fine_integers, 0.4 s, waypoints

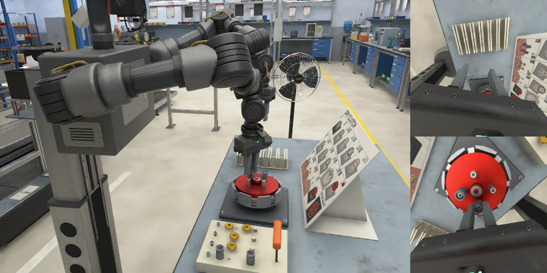R 495 24 117, 0 0 -100, -71 -70 0, 20. L 520 277 222, 0 0 -100, 90 -43 0, 46. Base. Camera 493 -869 575, -15 92 -36, 99 15 -2
49521,2360,11691,28943,-12171,-14,1956,52011,27695,22245,-26563,-16762,-1,4557,0,0,0

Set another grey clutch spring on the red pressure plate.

49569,2301,11215,28939,-12180,-12,0,52012,27698,22243,-26562,-16762,0,4556,-2,-1,2
